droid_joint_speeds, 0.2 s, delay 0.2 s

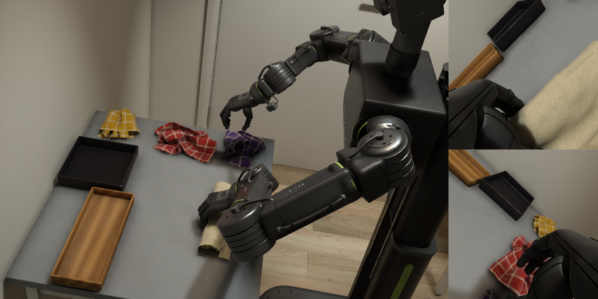R joints 29 65 -54 142 25 -81 70, 390 -203 152, 0 0 -100, 100 0 0, 36, tips 12 15 104, 18 64 105, 3 64 105, -11 64 102, -23 66 92. L joints 62 29 -112 116 12 -78 105, 395 41 20, 1 -2 -100, -100 6 -1, 40, tips 14 -12 105, 18 -65 105, 3 -65 105, -11 -64 103, -23 -62 92. Torso joints 764. Base. Camera 336 1093 1111, 5 -78 -63, -98 -15 11

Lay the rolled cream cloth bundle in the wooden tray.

[0.00, 0.00, 0.00, 0.00, 0.00, 0.00, 0.00, 0.55, 0.000, 0.000, 0.000, 0.000, 0.000, 0.000, 0.000, 0.000, 0.000, 0.000, 0.000, 0.000, 0.000, 0.000, 0.000, 0.06, 0.04, 0.05, 0.10, 0.07, -0.06, -0.04, 0.68, 0.000, 0.000, 0.000, 0.000, 0.000, 0.000, 0.000, 0.000, 0.000, 0.000, 0.000, 0.000, 0.000, 0.000, 0.000, 0.000, 0.000, 0.000, 0.00]
